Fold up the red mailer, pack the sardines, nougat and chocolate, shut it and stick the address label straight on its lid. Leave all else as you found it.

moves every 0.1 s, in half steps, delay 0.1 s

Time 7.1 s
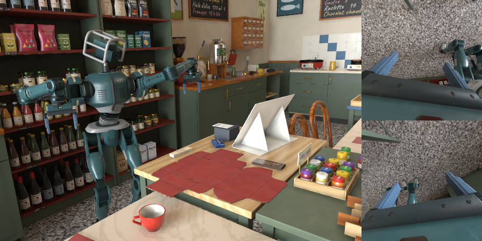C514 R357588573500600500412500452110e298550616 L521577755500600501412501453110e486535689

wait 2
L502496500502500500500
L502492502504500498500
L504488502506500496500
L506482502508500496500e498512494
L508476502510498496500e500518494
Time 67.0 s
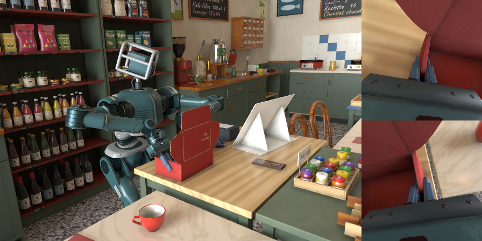C514 R485626532546578459433501426009e393562526 L526628574547578460434501425009e551579651

hold
hold
R502510496500506502510
R502516496500506502505
R502520496
R500520498
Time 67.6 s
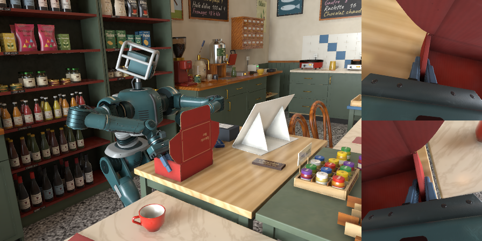C514 R485627532546578458432500427015e395563525 L525628573546578459433501426009e551579651

R500524498
R498526498
R498520500500502504492
R498518498500502504492
R500518500500502504493
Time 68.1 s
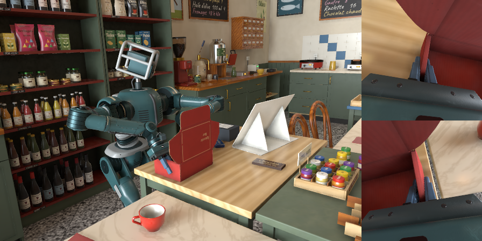C514 R485629532546578458432501427012e395564525 L525628573546578459433501426009e551579651

R500518500500504504494
R500518500500504504495
R500518502500502504495
hold
R502518502500504502500
hold
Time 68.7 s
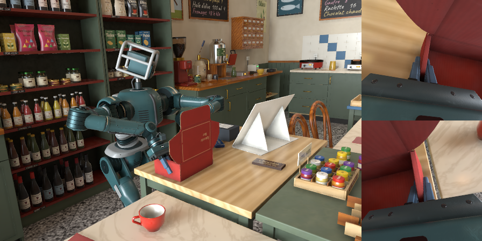C514 R485629532546578458432500427009e395564525 L525628574547578459433501426009e551579651

hold
R502522502500504502507
R502528502
R502530502500502502507e516504496
R502534502e520504497
hold
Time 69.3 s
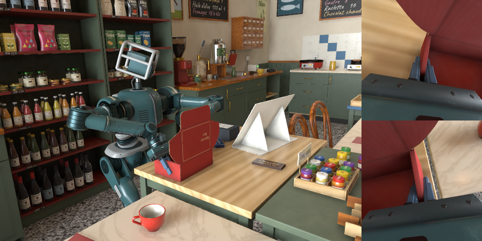C514 R485630532545579458432500427010e396563525 L525628574547578459433501426009e551579651

R502532500
hold
hold
hold
R502530500498504500520
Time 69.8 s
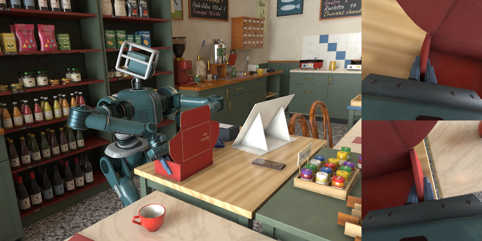C514 R485630532545579459432500427010e396563525 L525628574547578459433501426009e551579651

R502528500496504500500
R500526498492504504500
R498528494486504508500
R498528492484504510500
R498528492484504510500
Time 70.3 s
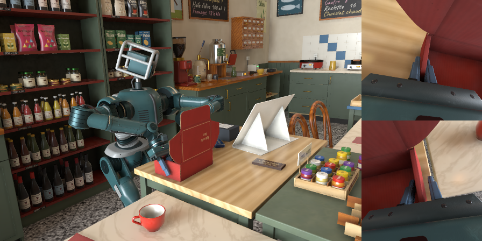C514 R484631532540580456433493426030e398562525 L525628574547578459433501426009e551579651

R498528494
hold
R500528496492506500500
hold
hold
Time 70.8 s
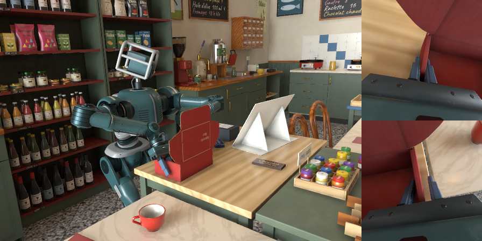C514 R484631531538580453433489426030e400561525 L525628574547578459433501426009e551579651

R504516500498506494500 L496500496500506502510
R506502502502506490500 L494496498500506502518
R502484504504504490500 L492486502502506504500
R496468506506504494505 L492476508504504506516
R488452514510504500500 L484462516508502510500
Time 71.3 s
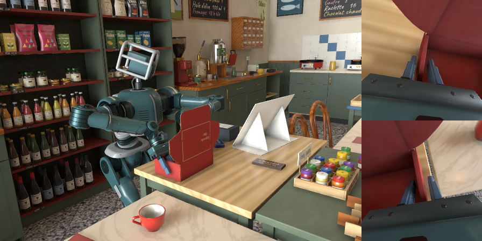C514 R484627533541581458432497427033e396561526 L524625574543580459431500428035e551577652

R479444521514502506506 L477452523514500514505
R469442525518506513500 L475446531516494516500
R463444525522510517504e482466513 L477448535513486518506
R459454517522520515500 L483460533509474520500
R456466509524532511504 L493474532505462522507e500482504
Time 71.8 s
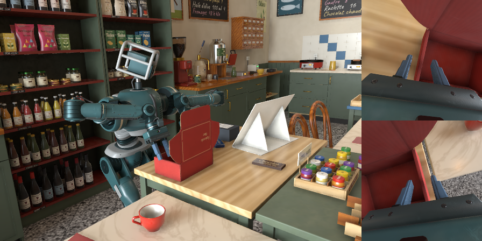C514 R476612539529591469425501434043e390554529 L517612582532590472439497421046e551570652

R452480499526544509500 L499486530501450520500e502470510
R450488492524552509505 L505492532497442518506e502468514
R452492493524554509500 L505496530497440518500e506488514
R452492493524556507504 L505496530497440520507e506490516
R452492491524556507500 L505496530497442520500e507492520
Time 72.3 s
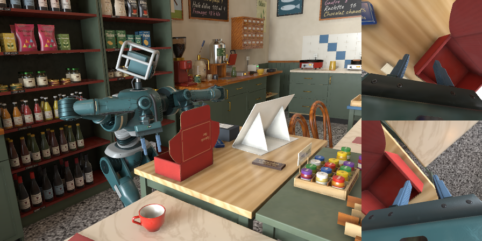C514 R462608537510598482403506477056e383554530 L518609591526596486489488401066e552564656

R452492493524554507504 L505496530497442518506e509498522
R452492495524554507500 L503496528497440518500e509504520
R456492495522552507500 L503496528495440520507e509504524
R474496497514532504500 L503496528495440520500
R492500500 L503496530497440518506
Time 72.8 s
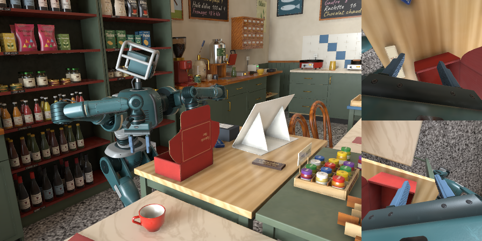C514 R451606536500600500403500524060e376558532 L519607599514599493547488413079e555565663

L505496528497442518500
L507494526497442518507
R500500500 L517496523498446516500
L531498519498450514500
L550500514498456512500
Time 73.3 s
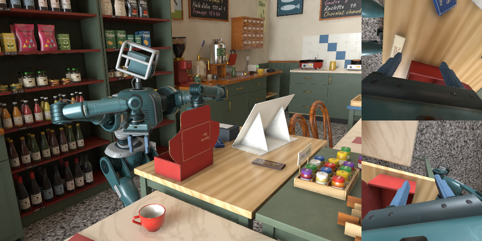C514 R451606536500600500403500524060e376558532 L523606606501600495586496449092e558567673

L568502510498460508500
L584504505500468504500
L596506503500472502500
L596508507500474500500
L586510517500476500500
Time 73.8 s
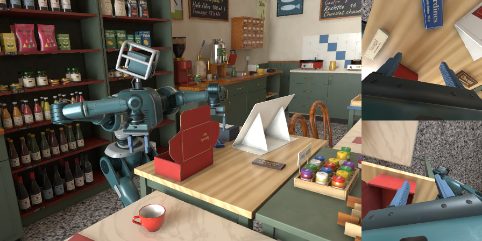C514 R451606536500600500403500523060e376558532 L546607608498600493598500479092e559570684

L563514534500478500500
L536518553500480498500
L508522572500478498500
L485524588500478500500
L473526597500480500500e479504599
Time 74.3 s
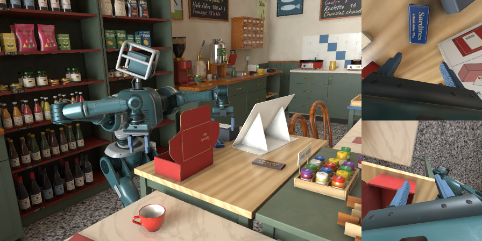C514 R451606536500600500403500523060e376558532 L553613625500600493600500500092e558573702

L471524593500480500500
L480514557500488500500
L493504520
hold
hold
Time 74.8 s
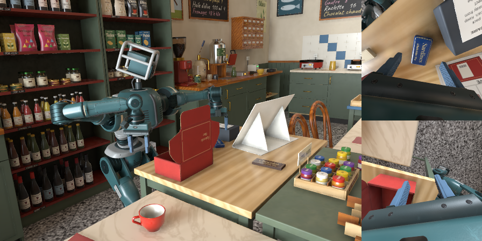C514 R451606536500600500403500523060e376558532 L549616638501600493600500509092e554574715

L500534490500498500500
L501566482
L501572482500498500500
L500564484500498500500
L500552490
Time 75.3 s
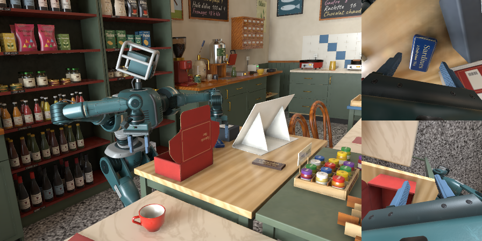C514 R451606536500600500403500523060e376558532 L549630634501600493599500511092e555579713

L500540494
L500522498
hold
L500500500
L500498500500500500495
hold
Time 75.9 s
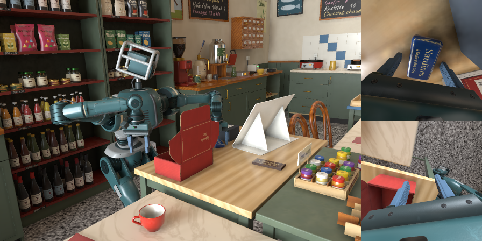C514 R451606536500600500403500523060e376558532 L549636633501600493599500511092e555581712

L500500500500500500495
L500500500500500500495
hold
L500500500500500500495
hold
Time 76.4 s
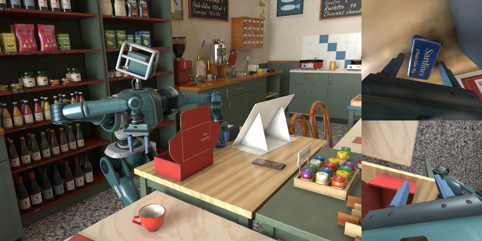C514 R451606536500600500403500523060e376558532 L549636633501600493599500511078e555580712

L500500500500500500495
hold
L500500500500500500495
hold
L500500500500500500495
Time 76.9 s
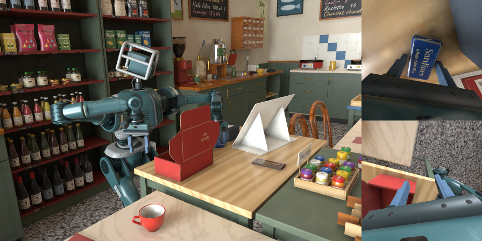C514 R451606536500600500403500523060e376558532 L549636633501600493599500511067e555580712

hold
L500500500500500500495
hold
L500500500500500500495
hold
L500500500500500500495
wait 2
L500462502
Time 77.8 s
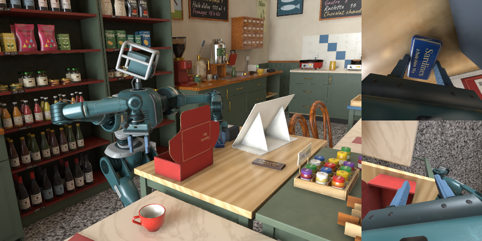C514 R451606536500600500403500523060e376558532 L549636633501600493599500511058e555580712

L500424504500500500504
L500410502
L502418494500504500500
L511430476500510500500e509474470
L517444459502514500500e513474452
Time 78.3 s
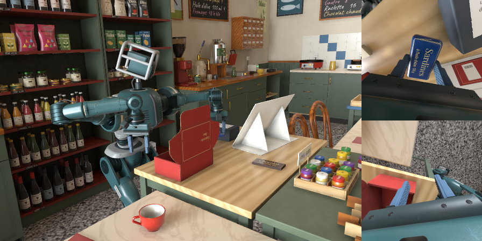C514 R451606536500600500403500523060e376558532 L550616633501600493600500508058e556574709

L524460435502522500500e516480432
L524472419500528500500e514488420
L510482420500532500500e508486422
L488486432498532498500e504492432
L457490453498532498500e501496452
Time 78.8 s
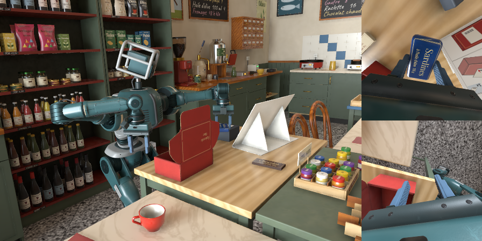C514 R451606536500600500403500523060e376558532 L554608614498600494599501484058e559570689

L429492472500532500500e499494462
L406494487500532500500e499496470
L396496493500530500500e497494466
L394498487500528500500e495490456
L401500475500526500500
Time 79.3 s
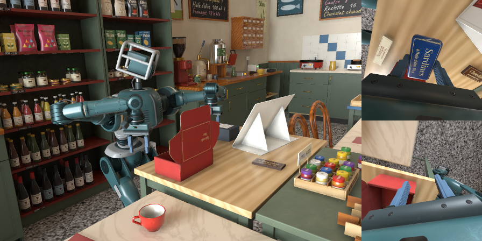C514 R451606536500600500403500523060e376558532 L532606608498600494590499456058e558568678

L405502461500524502500
L412502449500520502500
L418504435500518502500
L424506426500516500500
L432508420500514500500
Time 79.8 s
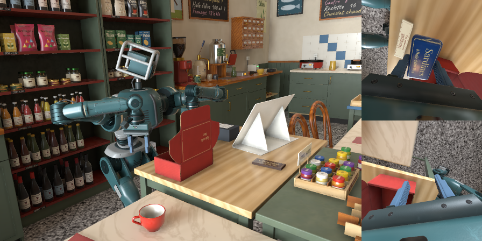C514 R451606536500600500403500523060e376558532 L507607593496600495579500438058e551566653

L444508418498512500500
L462510419498508500500
L480514421498504502500
L498516420
L510516426
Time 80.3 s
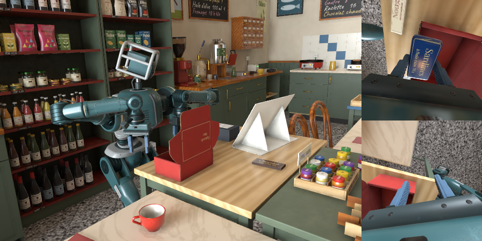C514 R451606536500600500403500523060e376558532 L496610571495600495573501432058e539567634

L509510456
L504502486
hold
hold
L504524492
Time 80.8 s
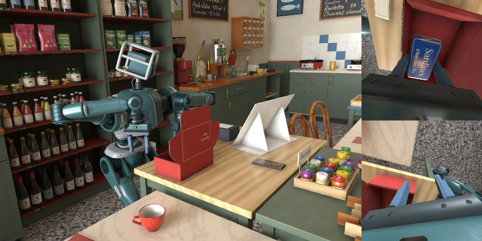C514 R451606536500600500403500523060e376558532 L497612563495600495573500432058e536568631

L504550484
L503562480
L503558482
L502552486
L502544488
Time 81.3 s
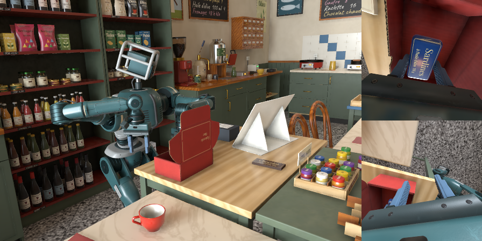C514 R451606536500600500403500523060e376558532 L498626559495600495573500432058e534575629

L502536492
L500530496
L500524498
L500518500
L500510500
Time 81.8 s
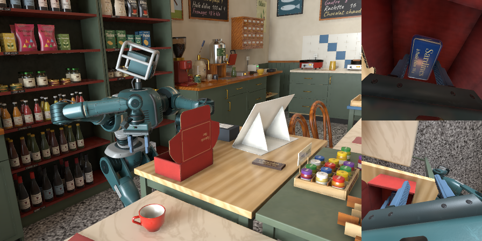C514 R451606536500600500403500523060e376558532 L498635558495600495573500432058e533579628

hold
L500502500
hold
L500502500500500500517
hold
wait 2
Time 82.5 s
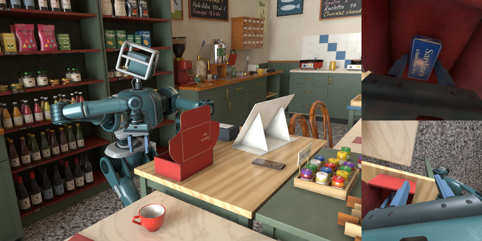C514 R451606536500600500403500523060e376558532 L498635558495600495573500432074e533580628

L500494500
L498464502
L496430506
L494416510
L494418512
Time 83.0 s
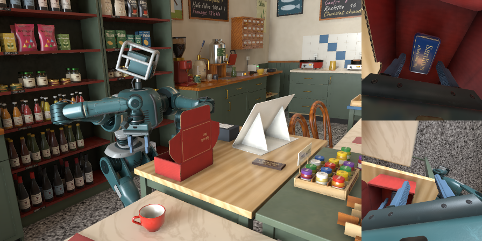C514 R451606536500600500403500523060e376558532 L498625559495600494573500432075e534573629

L493426526
L493436546
L494452570
L495468588502500500495
L497486598
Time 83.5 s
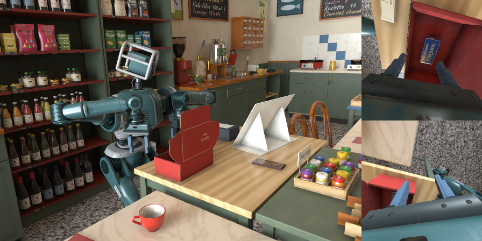C514 R451606536500600500403500523060e376558532 L496608571495600494573499432075e541565637

L501504602502502500500
L503522602502504500500
L505534600502504500500
L505540600502504500500
L505540594500504500500
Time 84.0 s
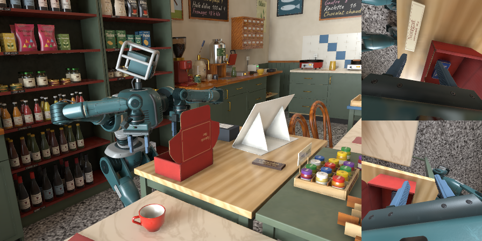C514 R451606536500600500403500523060e376558532 L496611599496600495572499430070e553569655

L502526556
L499510520
hold
hold
L500534498
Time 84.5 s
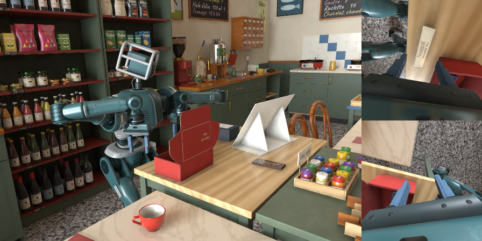C514 R451606536500600500403500523060e376558532 L496616609495600494571499429070e555571661

L500568494
L500574494e502534498
L500564496
L498550496
L498538496
